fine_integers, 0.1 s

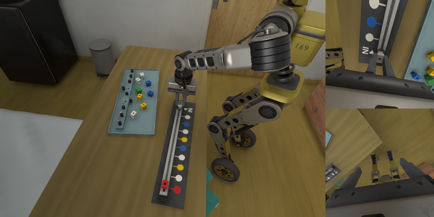R 341 -16 300, 0 0 -100, 0 -100 0, 110. L 251 456 44, 0 0 -100, 91 41 0, 17. Base. Camera -30 984 641, 39 -56 -73, -81 -59 1
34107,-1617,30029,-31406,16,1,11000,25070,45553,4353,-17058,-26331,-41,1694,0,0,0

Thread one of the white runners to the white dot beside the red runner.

34110,-1613,30030,-31407,17,2,11000,25152,45607,3653,-17061,-26333,-56,0,0,4,1
